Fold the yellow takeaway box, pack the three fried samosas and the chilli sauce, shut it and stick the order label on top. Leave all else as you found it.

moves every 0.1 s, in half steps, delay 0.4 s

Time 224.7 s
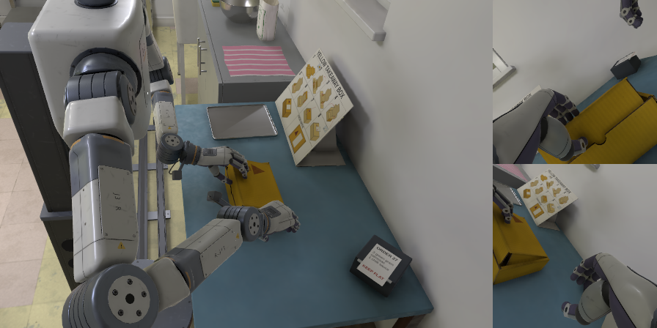C542 R530697403518597518569474567039t515520625i521574625m504574625r488575622l472577609e461629313 L508716468560580501420560500036t515478624i521426625m504427625r488429621l473430609e438674547

L496500500499500535500t500504500i500497500m500497500r500497500l500497500e515494507
L496500500500500538500t500506500i500495500m500495500r500495500l500494500
L496502500499500539500t500506500i500496500m500496500r500495500
L496502500499500539500i500497500
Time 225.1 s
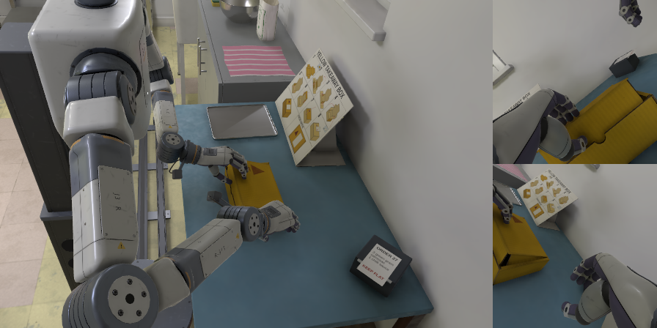C542 R530697403518597518569474567039t515520625i521574625m504574625r488575622l472577609e461629313 L507716468553585501415553500035t515477624i521426625m504427626r488429621l472430609e439674547

L496508500500500538500t500502500e530494498
L498512499500500538500
L498516499499500535500i500501500
L498522499500500531500m500503499
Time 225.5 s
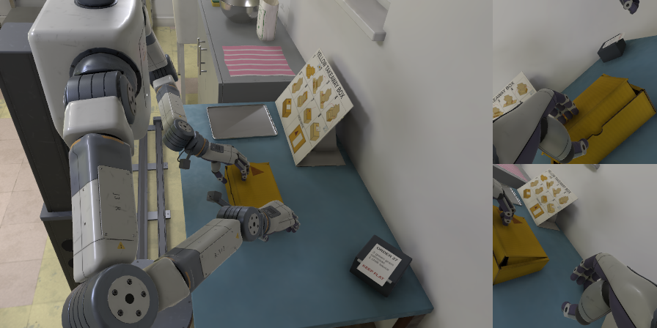C542 R530697403518597518569474567039t515520625i521574625m504574625r488575622l472577609e461629313 L505717468528596500404528499047t515483624i521421625m504420626r488424621l472425609e443673547

L498526499499500521500
L498524499
L498518499501500503500
hold
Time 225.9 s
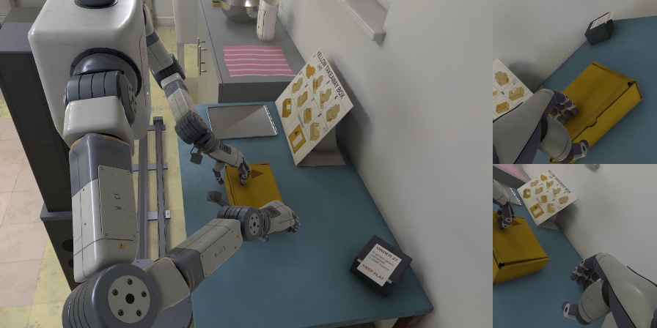C542 R530697403518597518569474567039t515520625i521574625m504574625r488575622l472577609e461629313 L504720467504600500400504500048t515484624i521421625m504419625r488424621l472425609e448673546

Lm500500501
hold
Lm501500501
L498508503501502503500m501499501
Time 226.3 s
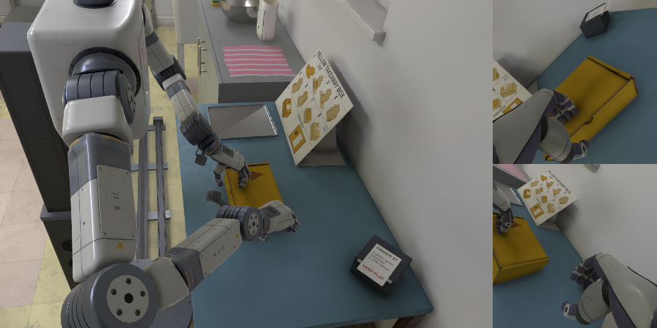C542 R529697403518597518569474567039t515520625i521574625m504574625r488575622l472577609e461629313 L504722467501600500400501499047t515484624i521421625m504422625r488424621l472425609e448673545

L501480513502508504500
L507456523501516506500
L515452536501526503500m500499500r500497500l500494500
L517468544499532502500t500501501e517442567
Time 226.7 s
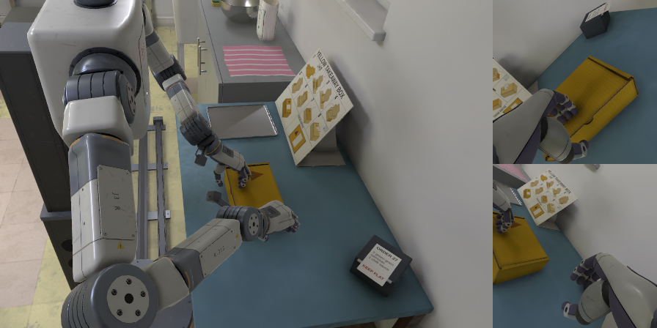C542 R529697403518597518569474567039t515520625i521574625m504574625r488575622l472577609e461629313 L504722467502600500400502500047t515484624i521421625m504422625r488424621l472425609e448673546

L520478551499534502500m499500500r500497500l500495500
L521482553499536502500t500501501
L521482553502538501500t500501500i500499500
L521482553502538501500
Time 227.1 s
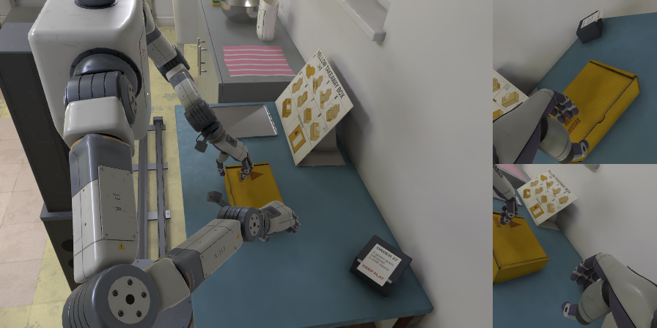C542 R530697403518597518569474567039t515520625i521574625m504574625r488575622l472577609e461629313 L506714474499600501401499517048t515484624i521421625m505420626r488422621l472420609e451665556

L521482553499538502500
L521484553499538502500
L521482553499538502500
L521482553499536502500
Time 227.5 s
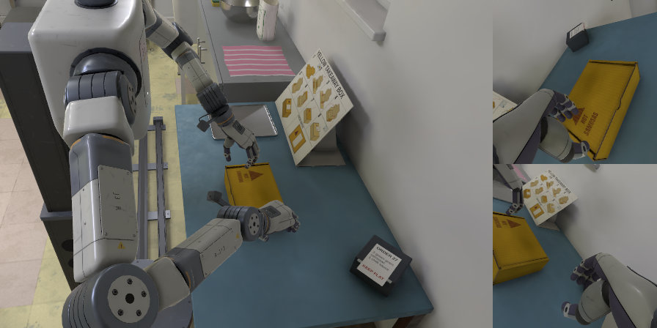C542 R530697403518597518569474567039t515520625i521574625m504574625r488575622l472577609e461629313 L510710485499600502409498542049t515485624i521421625m504421626r488421621l472419609e452651569

L519482552499536502500
L518484549502534501500
L512490529500520500500
hold
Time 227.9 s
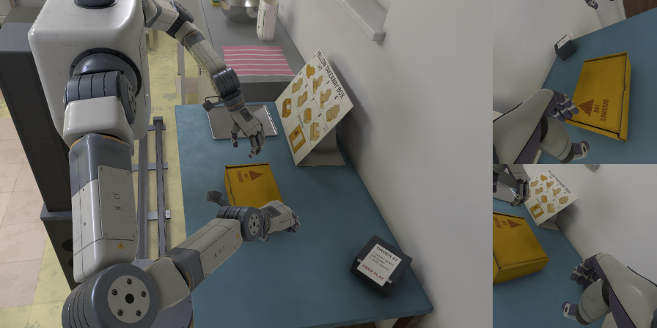C542 R530697403518597518569474567039t515520625i521574625m504574625r488575622l472577609e461629313 L514706496498600502424498565050t515486624i521421625m504421626r488421621l472419609e452637577

hold
hold
R501500498500502500500
L500498500
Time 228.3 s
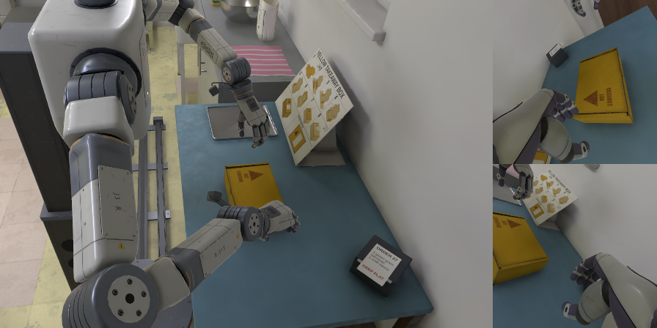C542 R530697403518597518569474567039t515520625i521574625m504574625r488575622l472577609e461629313 L517704503499600502435497576050t515486624i521421625m504421626r488421621l472419609e452630580

R500498500e504498498 Le503498502
Re505500496 Le502504504
Re503504495 Le500510504
Re503506495 Le498512503
Re502506494 Le498514503
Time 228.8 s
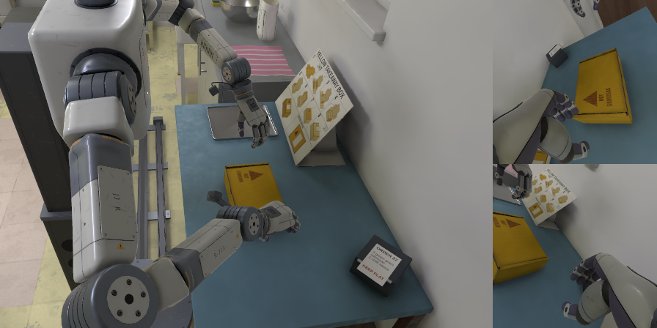C542 R530697403518597518570474567039t515520625i521574625m504574625r488575622l472577609e461629313 L517704503499600502435497576050t515486624i521421625m504421626r488421621l472419609e452630580

Re502510494 Le498518503
Re502510494 Le500520504
Re502512494 Le498522506
Re502512494 Le497524505
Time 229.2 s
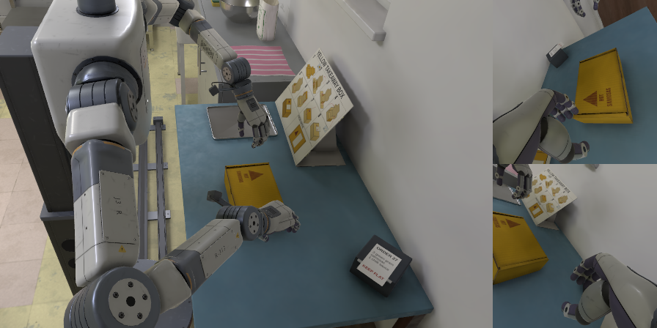C542 R530697403518597518570474567039t515520625i521574625m504574625r488575622l472577609e462630312 L517704503498600502435497576050t515486624i521421625m504421626r488421621l472419609e452632581

Re499514494 Le497526505
Re499514494 Le500524504
Re499516494 Le500526504
Re499516494 Le500528504
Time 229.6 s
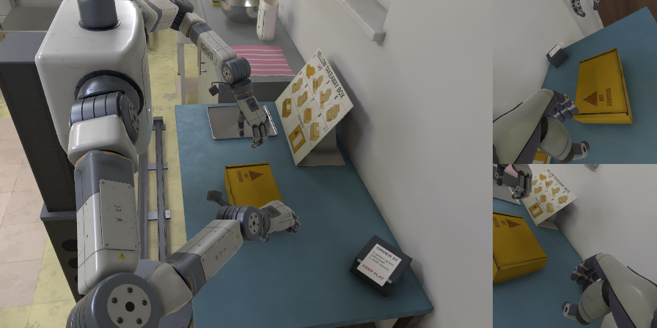C542 R530697403518597518570474567039t515520625i521574625m504574625r488575622l472577609e462633311 L517704503499600502435497576050t515486624i521421625m504421626r488421621l472419609e451637582

Re498518496 Le498530503
Re498518496 Le498528503
Re498518496 Le501526503
Re495522497 Le501528503
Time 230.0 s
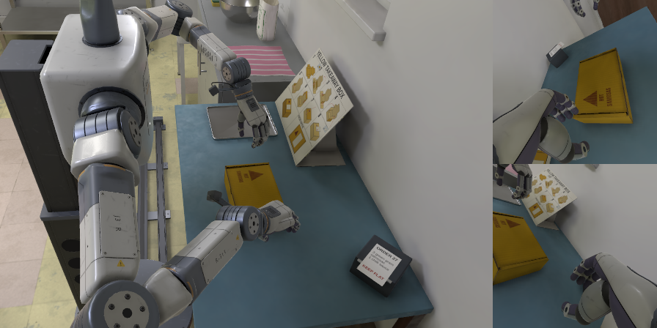C542 R530697403518597518570474567039t515520625i521574625m504574625r488575622l472577609e462636310 L517704503499600502435497576050t515486624i521421625m504421626r488421621l472419609e451642583

Re495522497 Le501528503
Re495522497 Le501528503
Re497524498 Le502530501
Re497524498 Le502530501
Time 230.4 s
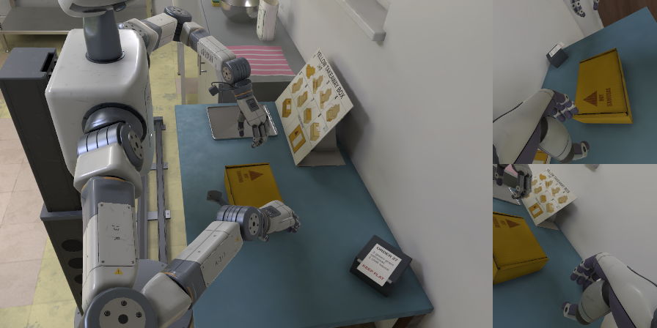C542 R530697403518597518570474567039t515520625i521574625m504574625r488575622l472577609e461640309 L517704503499600502435497576050t515486624i521421625m504421626r488421621l472419609e451648584

Re496524500 Le503528502
R500502500e496528500 Le503528502
Re496526500 Le504524500
Re498520499 Le503520499
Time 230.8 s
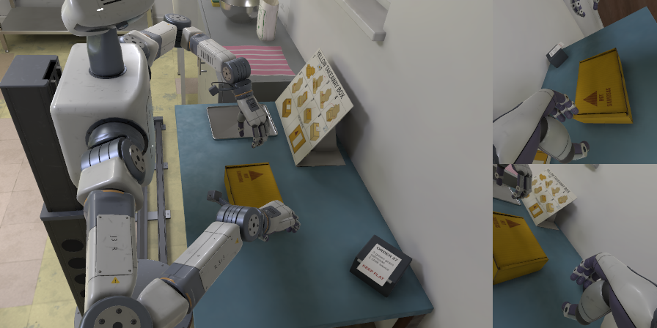C542 R530697403518597518570474567039t515520625i521574625m504574625r488575622l472577609e461645309 L517704503499600502435497576050t515486624i521421625m504421626r488421621l472419609e451654584

Re498516499 L500502500e503516499
Le504514498
hold
R500502500
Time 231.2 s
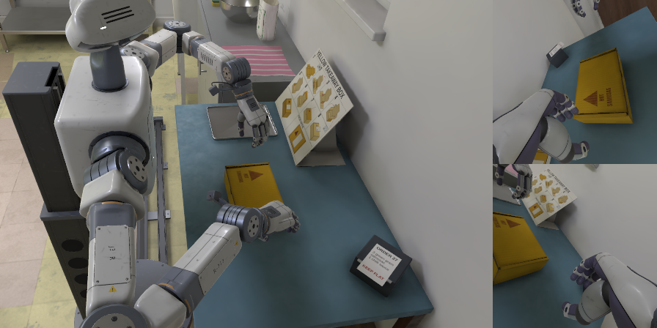C542 R530697403518597518570475567039t515520625i521574625m504574625r488575622l472577609e460650308 L517704503499600502435497576050t515486624i521421625m504421626r488421621l472419609e451659584

Re500504500 Le500502500
hold
hold
hold
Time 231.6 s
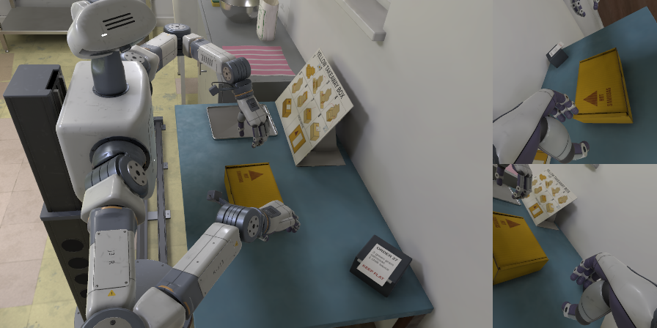C542 R530697403518597518570474567039t515520625i521574625m504574625r488575622l472577609e460652308 L517704503498600502435497576050t515486624i521421625m504421626r488421621l472419609e452661584

hold
R502500501
R513496499504502498500
R533490497510504492500
R555484495516508486500
R577478490521512482500
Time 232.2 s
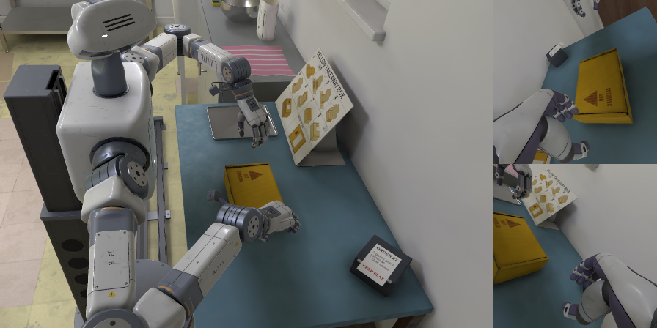C542 R530697403518597518570474567039t515520625i521574625m504574625r488575622l472577609e460653308 L517704503498600502435497576050t515486624i521421625m504421626r488421621l472419609e452661584

R596472483526514478500
R609466474529514473500
R615464464532512468500
R615464457531512465500
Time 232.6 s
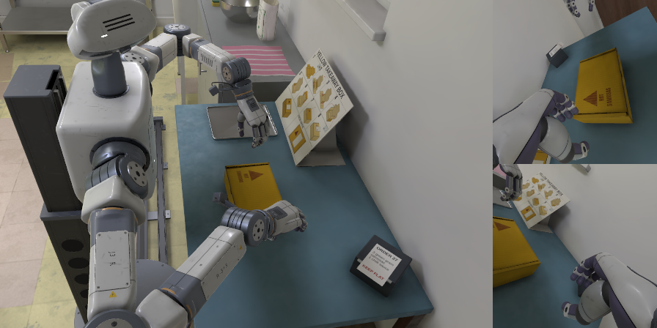C542 R538695403526593525570464561039t515520625i521574625m504574625r488575622l472577609e461655309 L517704503498600502435497576050t515486624i521421625m504421626r488421621l472419609e452661584

R610470449531510463500
R602478444528504463500
R590488441525500464500e527544517
R574500443520494465500e529550521
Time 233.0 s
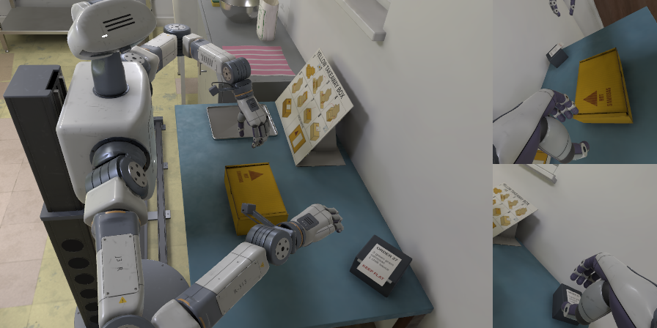C542 R562687397546579540566439545039t515520625i521574625m504574625r488575622l472577609e465662310 L517704503498600502435497576050t515486624i521421625m504421626r488421621l472419609e452661584

R555524447515490472500e528552523
R540538455510484476500e529548525
R522550464505480482500e529544525
R506562471501478487500e524540525
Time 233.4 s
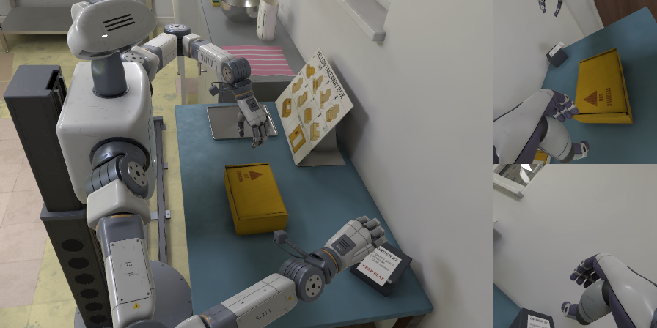C542 R582682386564556552548417530039t515520625i521574625m504574625r488575622l472577609e471671314 L517704503498600502435497576050t515486624i521421625m504421626r488421621l472419609e452661584

R495570478498476492500e524538525
R486576484497474498500e522532526
R480574487496474502500e521528523
R476568490495476504500e518522521
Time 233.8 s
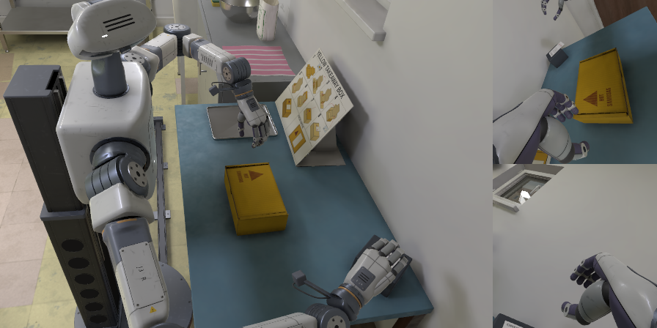C542 R589690377565542564530409529039t515520625i521574625m504574625r488575622l472577609e476680319 L517704503498600502435497576050t515486624i521421625m504421626r488421621l472419609e452661584

R475560494494478506500e514520519
R479546496496484507500
R483534497496488507500
R490520496498492503500
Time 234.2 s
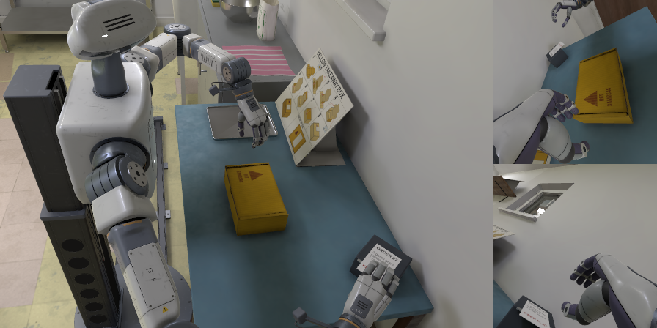C542 R586705374553543573523410536039t515520625i521574625m504574625r488575622l472577609e481686324 L517704503498600502435497576050t515486624i521421625m504421626r488421621l472419609e452661584

hold
R500502500
hold
hold
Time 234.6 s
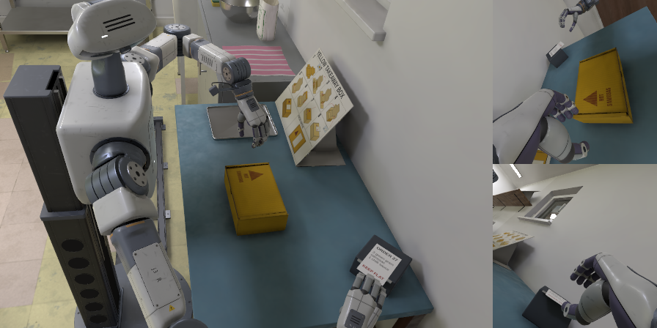C542 R581714374543546577522411541039t515520625i521574625m504574625r488575622l472577609e482688325 L517704503498600502435497576050t515486624i521421625m504421626r488421621l472419609e452661584

R520520524t500506500i500495500m500496500r500495500l500495500
R543540548499500502500
R551542558m500496500r500495500l500495500
R548532552t500501500i500500501m500501500r500497500l500496500
R535516541t500506499i500497500m500499500
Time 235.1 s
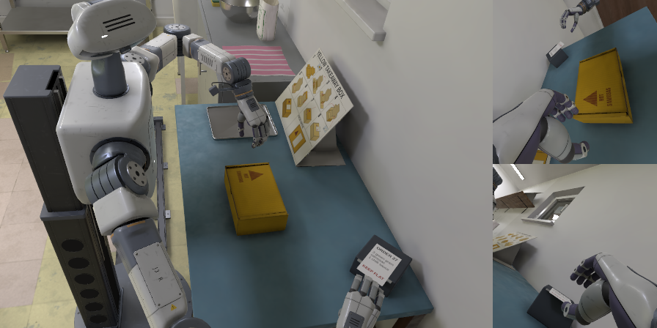C542 R581715374542547578522412541039t515520625i521574625m504574625r488575622l472577609e484689327 L517704503498600502435497576050t515486624i521421625m504421626r488421621l472419609e452661584

R527506532t500501500i500498500m500497500
R524500525t500506499i500496499m500498500
R521502523t500498500i500499500m500498500
R514500516
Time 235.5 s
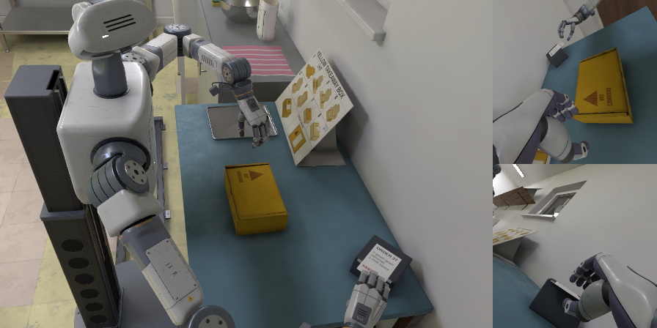C542 R591723385541547578522412542030t515525625i521570626m504571625r488569622l472571609e494694339 L517704503498600502435497576050t515486624i521421625m504421626r488421621l472419609e452661584

hold
hold
hold
hold
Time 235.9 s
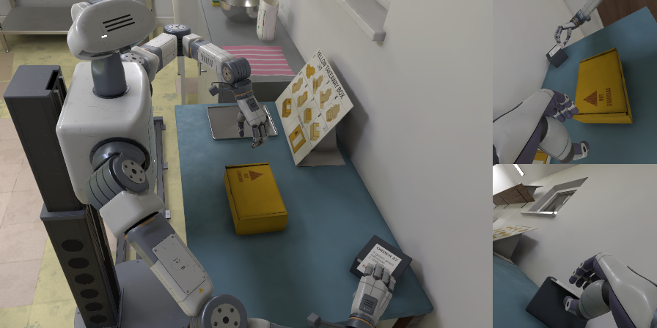C542 R596723390541547578522412542024t515529624i521567625m504568625r488568622l472570609e499695344 L517704503498600502435497576050t515486624i521421625m504421626r488421621l472419609e452661584

Rt500504500i500495500m500496500r500495500l500495500
hold
Ri500494500m500496500r500495500l500495500
Rt500503500i500494500m500496500r500495500l501495500
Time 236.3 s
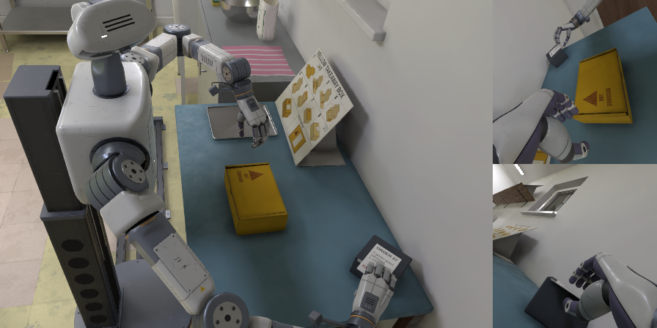C542 R596723390542547578523412542026t515526624i521567625m504568625r488568622l472570609e498695343 L517704503498600502435497576050t515486624i521421625m504421626r488421621l472419609e452661584

Rt500503500i500494500m500496500r500495500l501495500
Rt500503500i500494499m500496500r500495500l500495500
Rt500504500i500494499m500495500r500495500l500495500
Ri500495500m500496500r500495500l500495500
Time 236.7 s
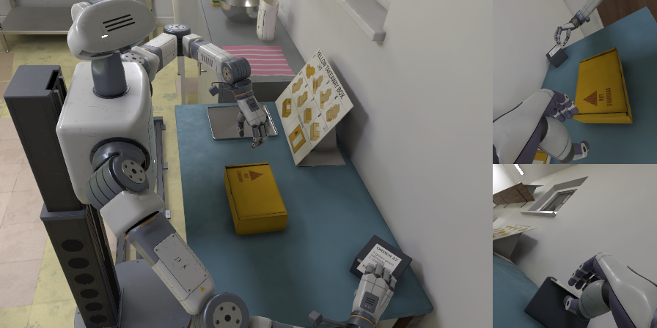C542 R596723390542547578523412542016t515530624i521560626m504563625r488562622l472564609e498695343 L517704503498600502435497576050t515486624i521421625m504421626r488421621l472419609e452661584

Rt499504500m500495500r500495500l500495500
Rt499504500i500497500m500495500r500495500l500496500
Rt500504500i500501500m500495500
Rt500505500m500496500
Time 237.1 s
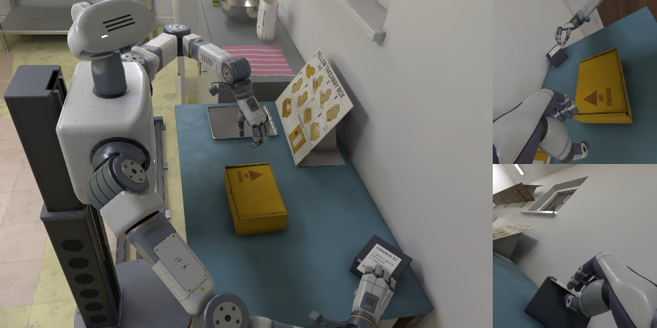C542 R596723390542547578523412542006t516535624i521553625m504558625r488556622l472557609e498695343 L517704503498600502435497576050t515486624i521421625m504421626r488421621l472419609e452661584

Rt500503499i500497499m500500499r500496500l500495500
Rt500508498i499493498m500499499
Rt501513495i499490497m500497498r500497499
R502502501t501515494r500496498
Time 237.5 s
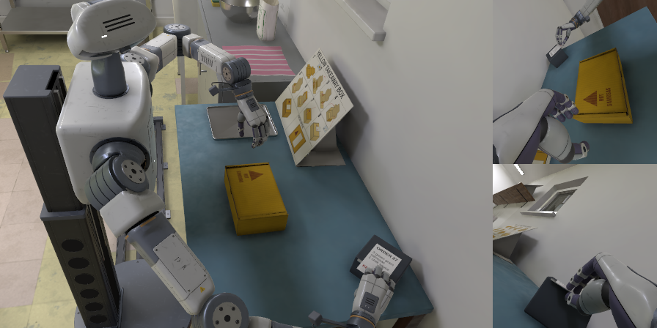C542 R596723390542547578523412542002t515537625i521554626m504553626r488551622l472553609e498695343 L517704503498600502435497576050t515486624i521421625m504421626r488421621l472419609e452661584

Ri499490497m500496499
Rt501513495r501496498
hold
Ri500491496
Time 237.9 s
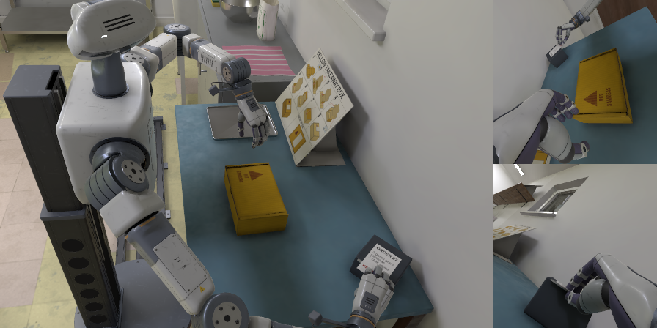C542 R596723390542547578522412541000t515539624i521552626m504553625r487550622l472549609e498695343 L517704503499600502435497576050t515486624i521421625m504421626r488421621l472419609e452661584

Rr501497499
R502504501
R505492503
R509480508
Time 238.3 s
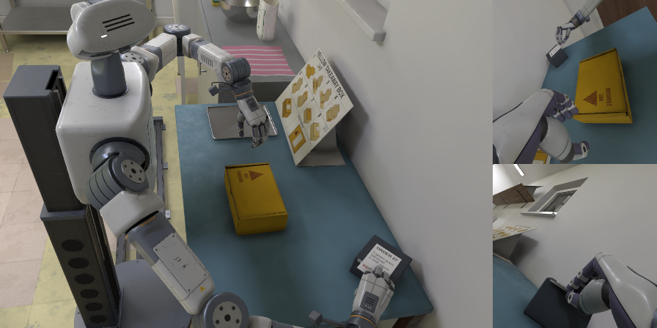C542 R596723390542547578522412541000t515539624i520551626m504552625r487549622l472549609e499695343 L517704503499600502435497576050t515486624i521421625m504421626r488421621l472419609e452661584

R513464513
R515454517
R515446517
R515444517
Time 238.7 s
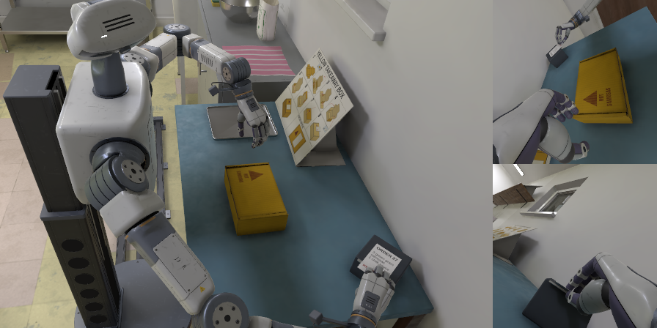C542 R597721391542547578522412541000t516539623i521551625m504551625r488548622l472549609e499694343 L517704503499600502435497576050t515486624i521421625m504421626r488421621l472419609e452661584

R515442517t500510497i499489496
R515446514
R509466508
R502488504
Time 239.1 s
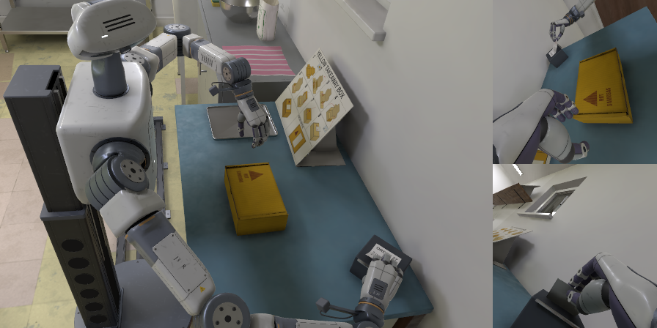C542 R600710394541547578523412542000t516541623i521551626m504551625r488547621l472549609e499690341 L517704503498600502435497576050t515486624i521421625m504421626r488421621l472419609e452661584

R500498500i498492496m501496497
hold
hold
R500496500 L500496500
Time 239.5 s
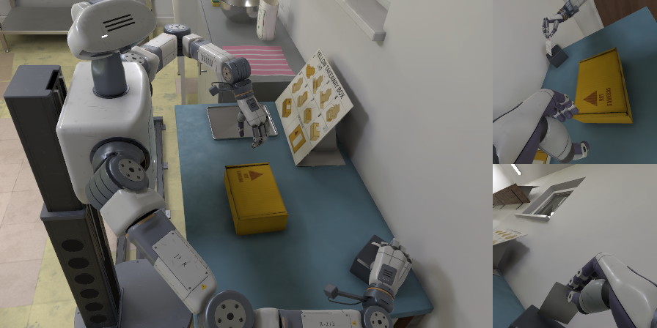C542 R602703396541548578523412542000t515540624i522550625m504552625r488547621l472549609e500687340 L517704503498600502435497576050t515486624i521421625m504421626r488421621l472419609e452661584

R500486500e500488500 L500486500e500486500
R500472500e500472500 L500472500e500470500
R500458500e498460499 L500458500e500460500
R498450499e499456497 L500450500e503456499
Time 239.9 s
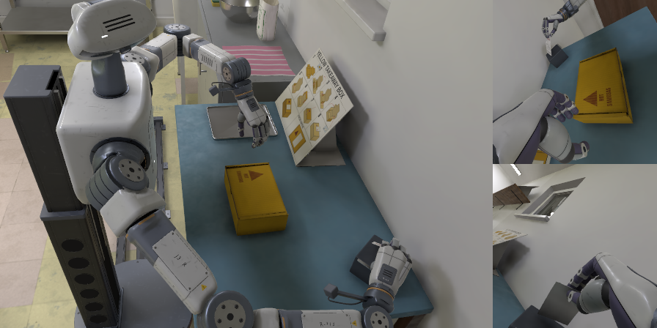C542 R602703396542547578523412542000t515541624i521551625m505552625r488547621l472549609e500687340 L517704503498600502435497576050t515486624i521421625m504421626r488421621l472419609e452661584

R500450500e499454497 L500450500e503456499
R500456500e498458499 L500456500e500458500
R500460500e500458500 L500460500e500458500
R500462500e500458500 L500462500e500458500
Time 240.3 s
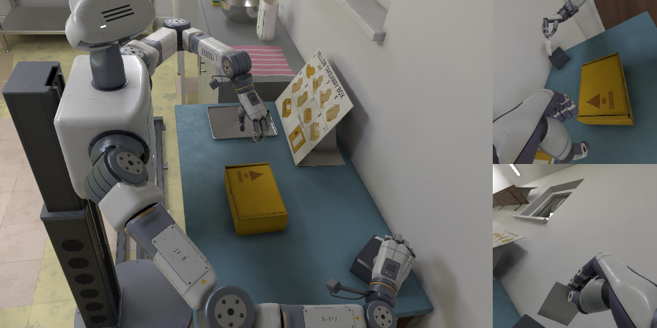C542 R602696396542547578522412542000t515541624i521551625m505552625r488547621l472549609e500682340 L517697503498600502435497576050t515486624i521421625m504421626r488421621l472419609e452656584

R500460500e500458500 L500460500e500460500
R500458500e500460500 L500458500e500460500
R500460500e500460500 L500460500e500460500
R500462500e500460500 L500462500e500460500
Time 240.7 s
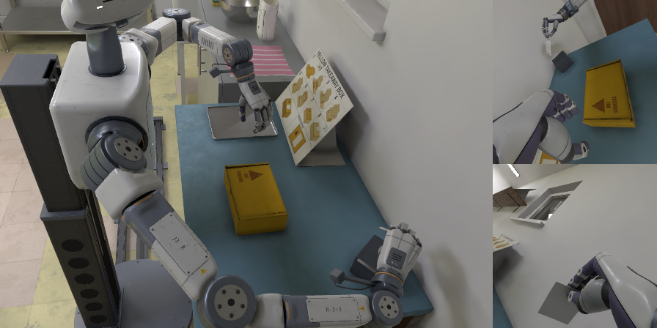C542 R602685396541547578523412542000t515541624i521551625m505552625r488547621l472549609e500671339 L517687503498600502435497576050t515486624i521421625m504421626r488421621l472419609e452645584

R500464500e499462502 L500464500e500460500
R500470500e500464504 L500470500e500462500
R500482500e501476506 L500482500e498474499
R500496500
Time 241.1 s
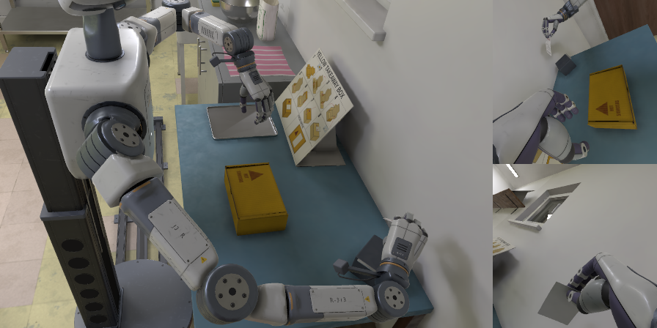C542 R602677396542547578523412542000t515541624i521551625m505552625r488547621l472549609e500662339 L517678503498600502435497576050t515486624i521421625m504421626r488421621l472419609e452637584

hold
L500500500
hold
hold
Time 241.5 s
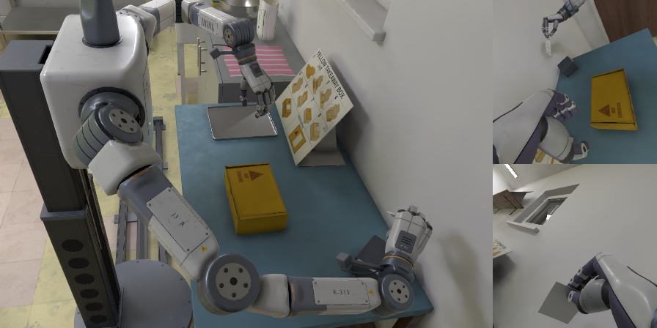C542 R602673396542547578523412542000t515541624i521551625m505552625r488547621l472549609e500657340 L517674503498600502435497576050t515486624i521421625m504421626r488421621l472419609e452631584

hold
Re497514505
Re494528513
Re494532517
